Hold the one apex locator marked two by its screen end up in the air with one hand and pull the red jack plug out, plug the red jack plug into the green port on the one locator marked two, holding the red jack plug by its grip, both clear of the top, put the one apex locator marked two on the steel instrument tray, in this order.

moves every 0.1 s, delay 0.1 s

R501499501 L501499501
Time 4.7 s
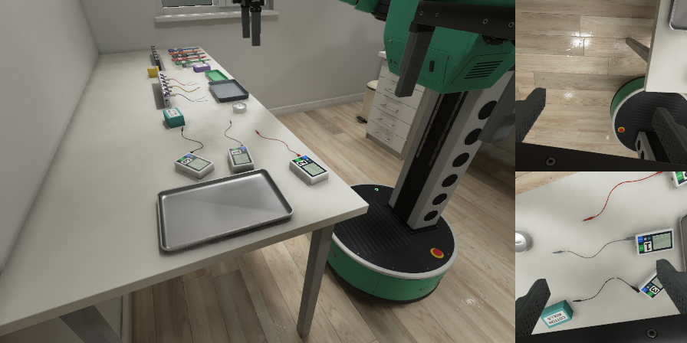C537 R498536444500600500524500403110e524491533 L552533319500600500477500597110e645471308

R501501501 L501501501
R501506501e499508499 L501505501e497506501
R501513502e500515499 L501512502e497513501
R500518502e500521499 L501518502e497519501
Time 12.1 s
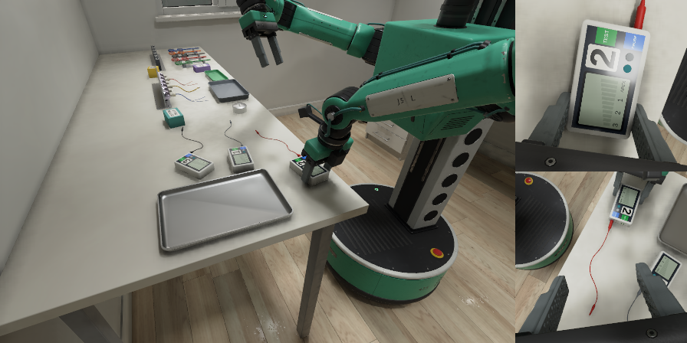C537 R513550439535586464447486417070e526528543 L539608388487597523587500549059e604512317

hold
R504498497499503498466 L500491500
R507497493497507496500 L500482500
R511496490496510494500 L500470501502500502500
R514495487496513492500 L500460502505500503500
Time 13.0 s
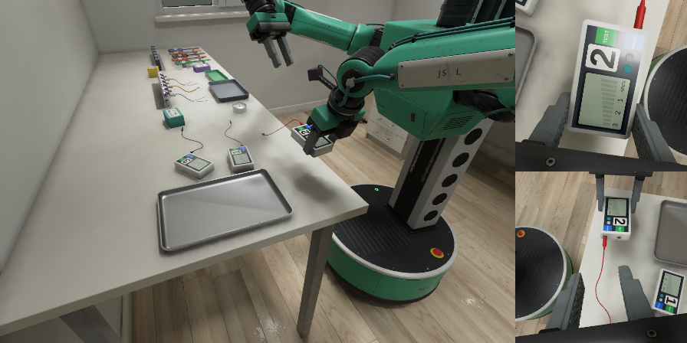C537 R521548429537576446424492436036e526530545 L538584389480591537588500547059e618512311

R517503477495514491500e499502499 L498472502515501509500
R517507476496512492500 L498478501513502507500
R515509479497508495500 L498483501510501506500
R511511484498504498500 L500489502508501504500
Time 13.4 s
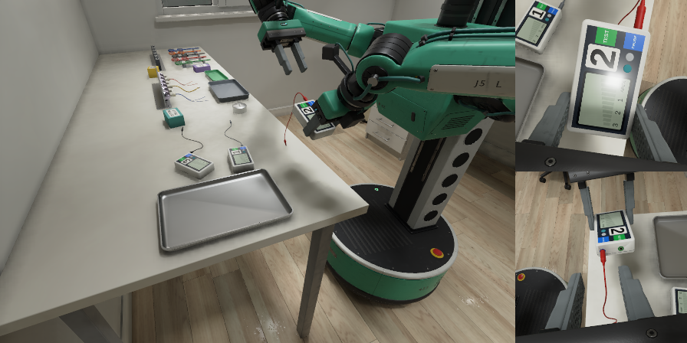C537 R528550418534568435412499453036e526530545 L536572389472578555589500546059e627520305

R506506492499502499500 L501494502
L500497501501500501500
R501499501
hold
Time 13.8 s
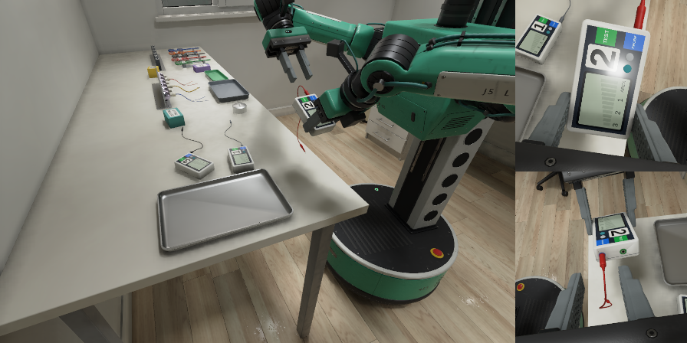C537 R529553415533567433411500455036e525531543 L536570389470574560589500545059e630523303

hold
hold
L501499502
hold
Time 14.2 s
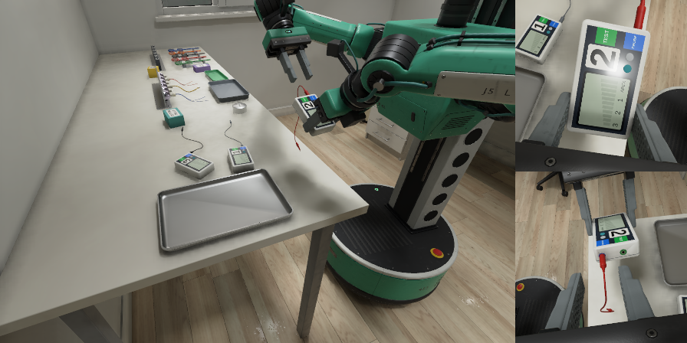C537 R530553414533567433411500455036e525531542 L536570389470574560589500545059e630523303

L502499502
hold
hold
hold
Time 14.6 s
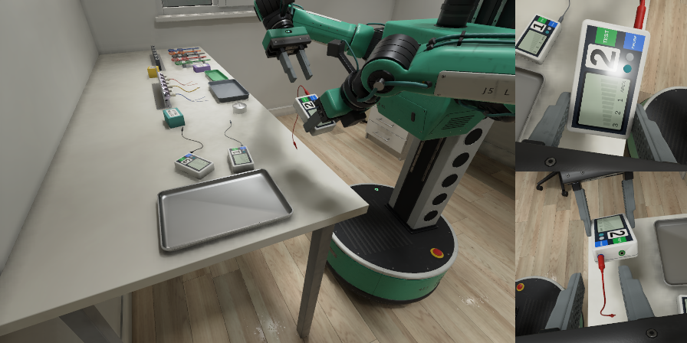C537 R530553414533567433411500455036e525531542 L537571389470574559589500545059e630523303

hold
hold
hold
hold
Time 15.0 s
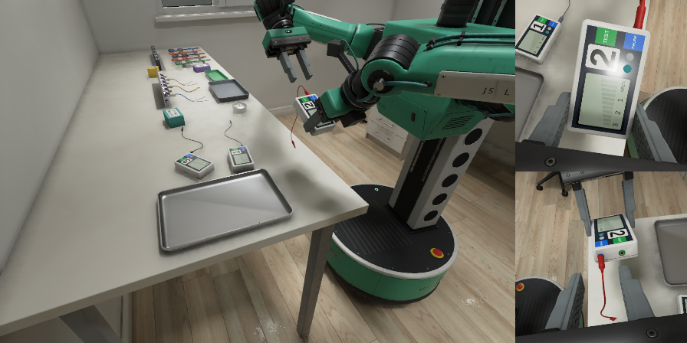C537 R530553414533567433411500455036e525531542 L537571389470574559589500545059e630523303

hold
hold
hold
hold
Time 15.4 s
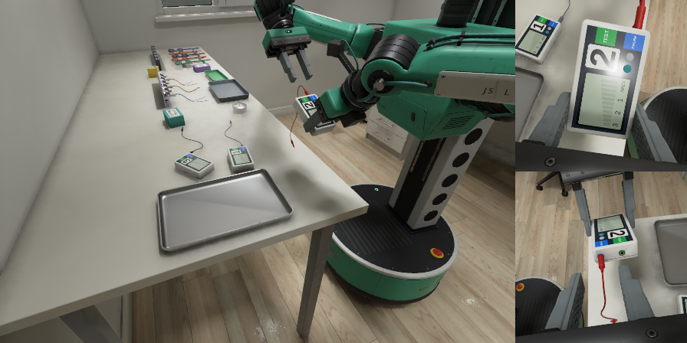C537 R530553414533567433411500455036e525531542 L537571389470574559589500545059e630523303

hold
hold
hold
hold
R504506496
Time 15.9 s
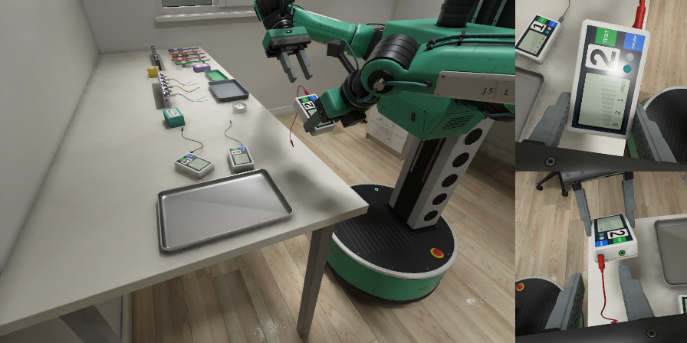C537 R530553414533567433411500455036e525531542 L537571389470574559589500545059e630523303

R506512490500499500500
R508515487
R508515487
R507512490
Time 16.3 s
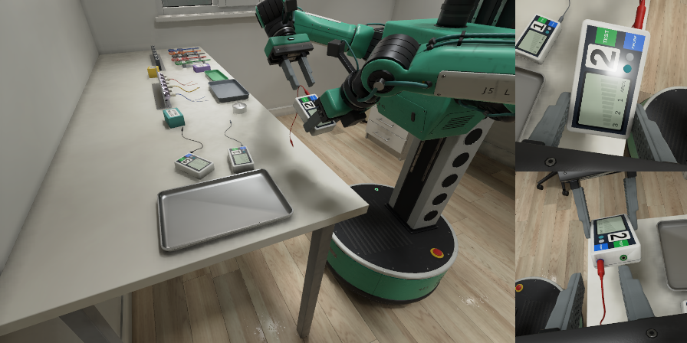C537 R531557411534567434411500454036e524533539 L537571389470574559589500545059e630523303

R505508493
hold
hold
hold
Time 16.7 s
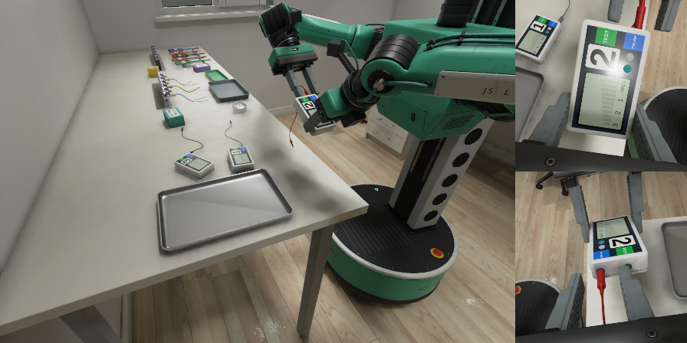C537 R533561407534567434411500454036e523534536 L537571389470574559589500545059e630523303

R501499501500499501464
R501499501
R501499501500500500500
hold
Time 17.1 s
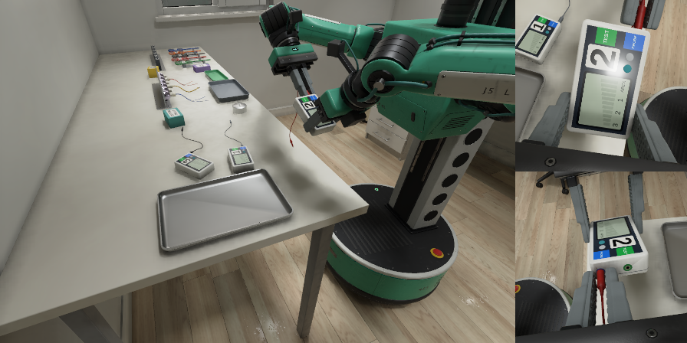C537 R533561407534567434411499453007e523534536 L537571389470574559589500545059e630523303

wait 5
R501498502
hold
hold
hold
R499498504
R498496507
R497495509 L500499500500500500500
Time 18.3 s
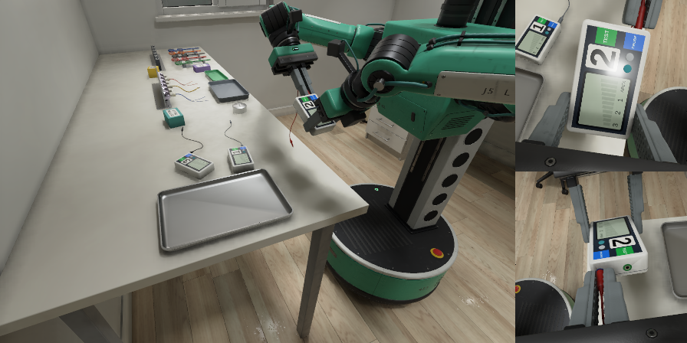C537 R533561407534567434411500454007e523534536 L537570390470574560589500545059e630523303

R496494510
R496494510500500500500
R496494509
R492495505
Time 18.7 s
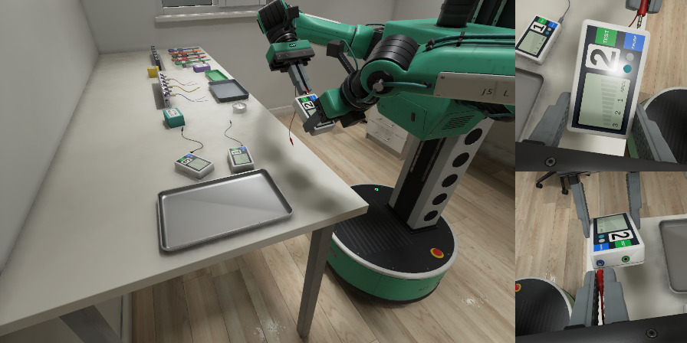C537 R532559410534567434411500454007e524534539 L536571389470574560589500545059e630523303

R487496501
R487499496 L501499501
R490500494
R495501493
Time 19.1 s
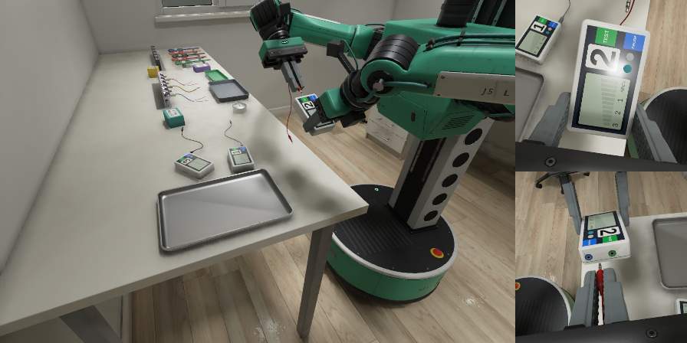C537 R527558410534567434411500454007e523535538 L536571389470574560589500545059e630523303

R499501495
R501500498e500498496
R500499500
hold
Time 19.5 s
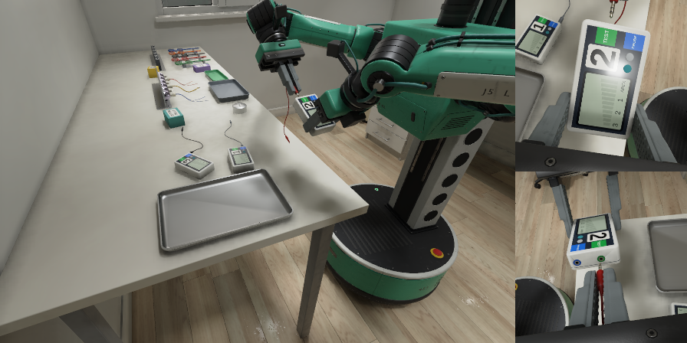C537 R525559408534567434411500454007e523535536 L536571389470574560589500545059e630523303

hold
hold
hold
hold
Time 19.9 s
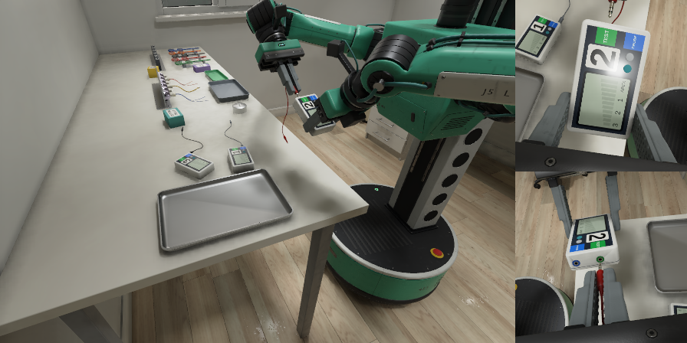C537 R525559408534567434411500454007e523535535 L536571389470574560589500545059e630523303

hold
hold
hold
hold
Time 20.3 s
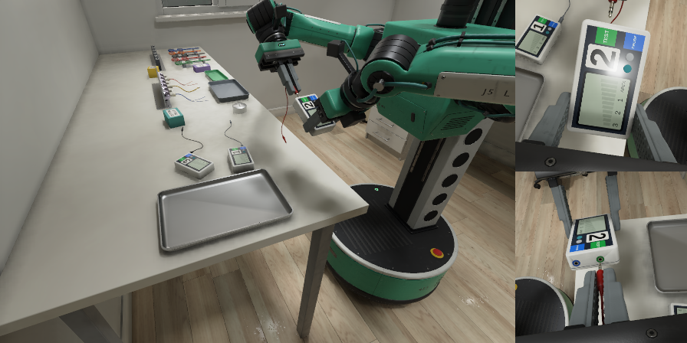C537 R525559408534567434411500454007e523535535 L536571389470574560589500545059e630523303

hold
hold
hold
hold
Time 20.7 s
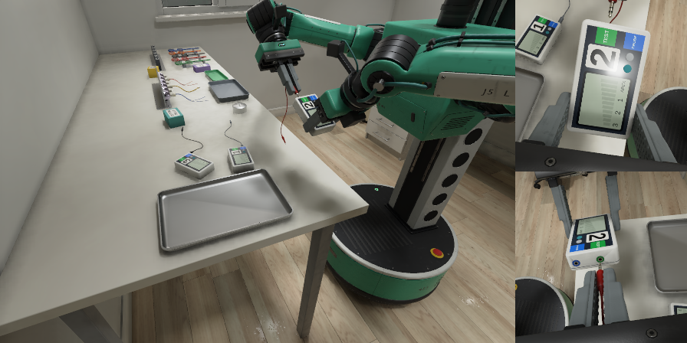C537 R525559408534567434411500454007e523535535 L536571389470574560589500545059e630523303

hold
hold
hold
R501499501
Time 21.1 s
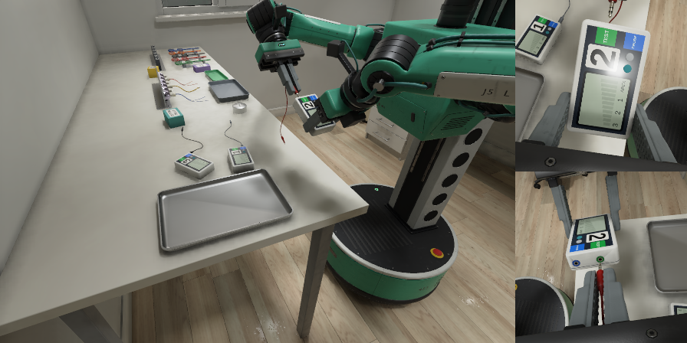C537 R525559408534567434411500454007e523535535 L536571389470574560589500545059e630523303

R502500499500501501500
R502501498
R503501497
R503501497
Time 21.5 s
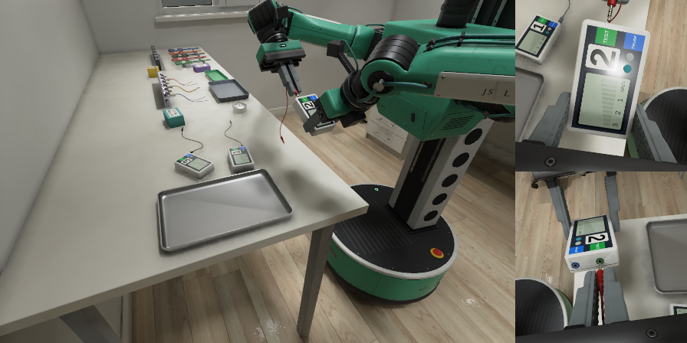C537 R525559407533567434411499455007e523534535 L536571389470574560589500545059e630523303

R503502497
R503502497
R504502497
R504502496
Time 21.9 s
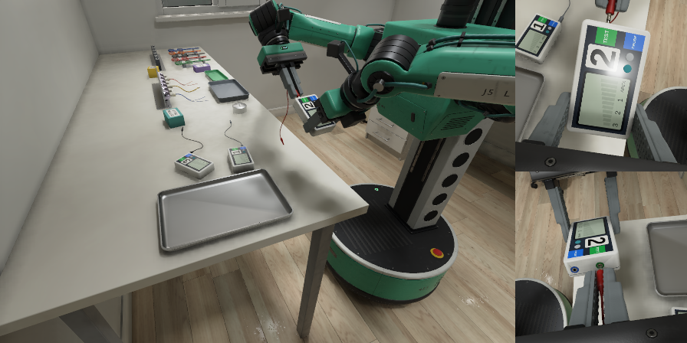C537 R526560405533567434411499455007e523534534 L536571389470574560589500545059e630523303

R504502496
R504502496
R504503496499499499500
R505503495
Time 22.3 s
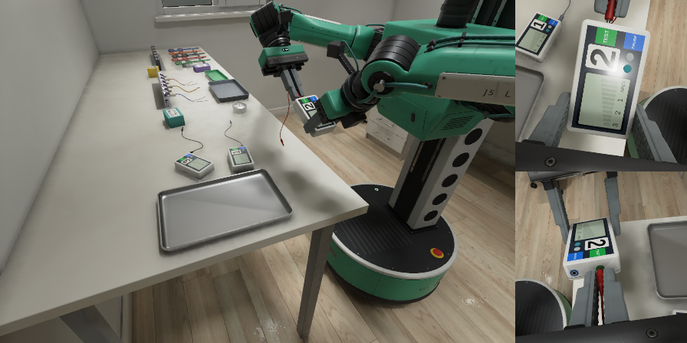C537 R527561404533567434411499455007e523534532 L537571389470575559589500545059e630523303

R505503494
R506503493
R506504493499500499500
R506504494
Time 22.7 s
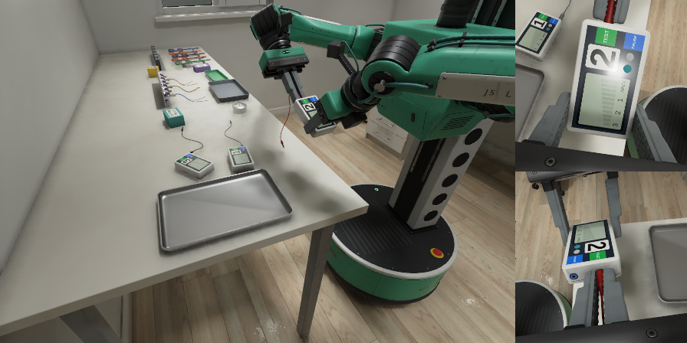C537 R527562402534567434411499454007e522535531 L537571388470575559589500545059e630523303

hold
R505502496
R505501498
R504500499500500500500
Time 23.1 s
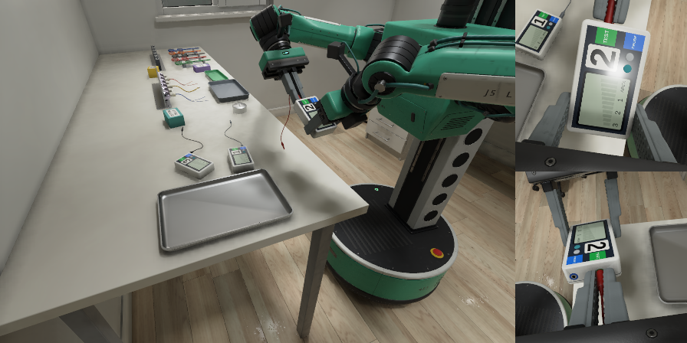C537 R527562402534566433411500454007e522536531 L537571388470575559589500546059e630523303

R503499500
R502499501500500501500
R501498502
R501498503
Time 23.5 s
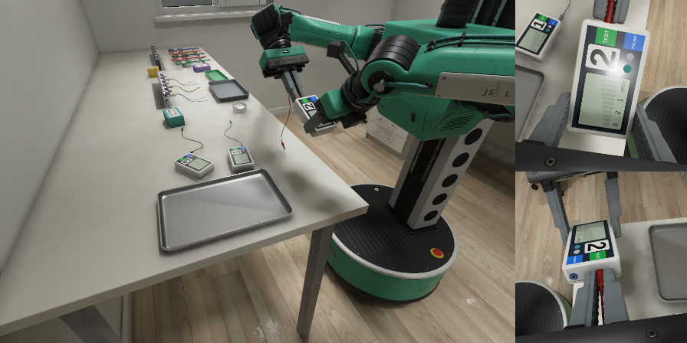C537 R527562403533567434411499455007e522535532 L537571389470575559589500545059e630523303

R500497504501500500500
R500497504
hold
hold
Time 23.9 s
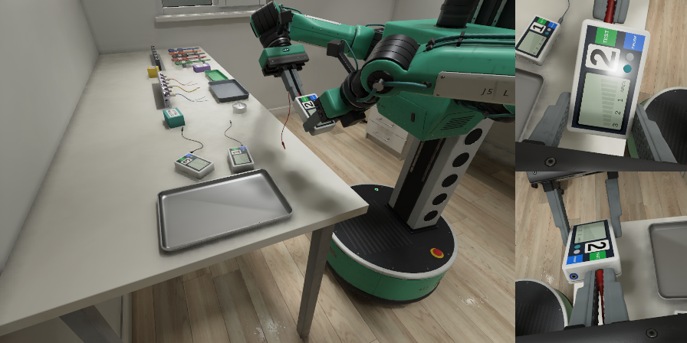C537 R527561404533568434411500455007e522535532 L536570390470574560589500545059e630523303

R500498502500500500515
hold
hold
hold
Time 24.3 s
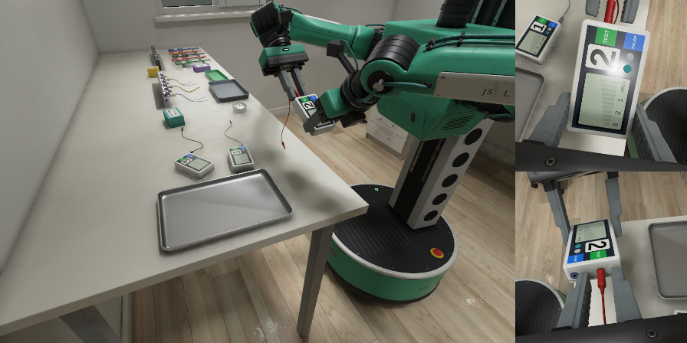C537 R527561404533568434411500455022e522534532 L536571389470574560589500545059e630523303

R499496504500500500523
R497490510
R493483517
R490477523
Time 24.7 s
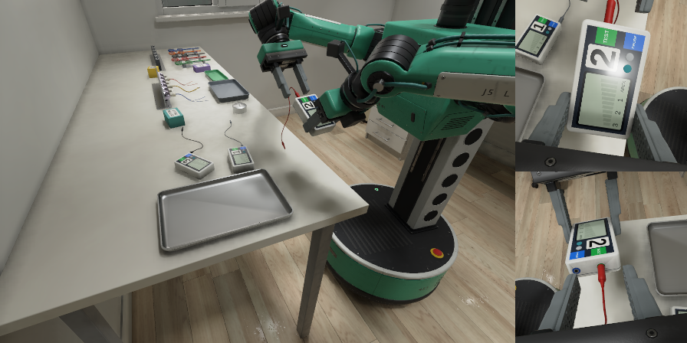C537 R526558406533568434411500455045e523534533 L536571389470574560589500545059e630523303

R488474526e505492517
R488474525e505492516
R490478522e504495513
R493483517e503497509
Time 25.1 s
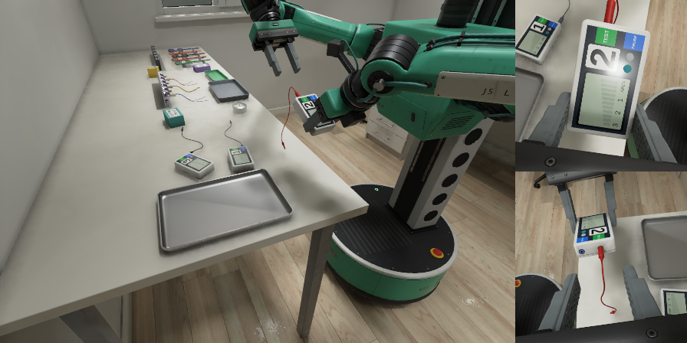C537 R521548417533568434411500455045e525531541 L536570389470574560589500545059e630523303

R495489511e502498505
R499494505
hold
hold
